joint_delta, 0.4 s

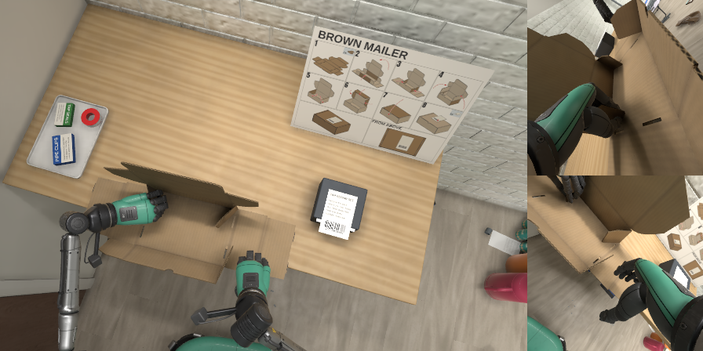R joints 53 22 -50 109 32 -98 47, 480 -25 923, -15 -1 -99, 97 17 -15, 80, tips 15 -1 125, 21 95 125, 4 94 126, -12 95 122, -28 95 107. L joints 45 23 -4 63 71 -79 -93, 633 244 868, 40 -16 -90, -14 96 -24, 0, tips 13 -38 122, 21 -53 126, 4 -50 123, -12 -57 121, -27 -63 109. Torso joints 258. Base. Camera 504 -63 1874, 25 4 -97, 15 -99 0

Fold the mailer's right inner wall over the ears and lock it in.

R363599508647384654622516t500488499i500510499m500512500r500512500l500508496 L505495497469502501478500t503489497i499513496m500502499r500500500l500499500 T499 B500500500
